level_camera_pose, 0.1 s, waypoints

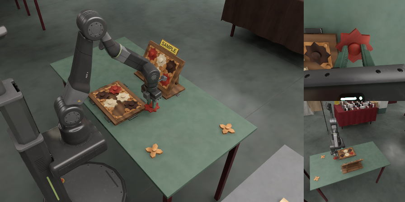R -3 976 1043, 2 100 7, 69 3 -72, 28. Base. Camera 1061, 0 67 74, 100 0 0
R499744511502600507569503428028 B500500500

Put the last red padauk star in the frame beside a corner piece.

R474744513501600505568503427000
